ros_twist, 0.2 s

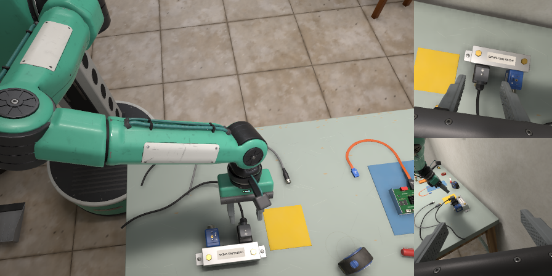R 521 -36 358, 44 85 -30, 89 -46 3, 110. L 549 572 144, 43 0 -90, 0 -100 0, 52. Camera 710 502 846, -47 0 -88, 11 99 -5

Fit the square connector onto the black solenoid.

right_twist: {linear: {x: 0.000, y: 0.000, z: 0.000}, angular: {x: 0.00, y: 0.00, z: 0.00}}
right_gripper: {position: 0.110}
left_twist: {linear: {x: -0.062, y: 0.002, z: 0.123}, angular: {x: 0.00, y: 0.00, z: 0.00}}
left_gripper: {position: 0.052}
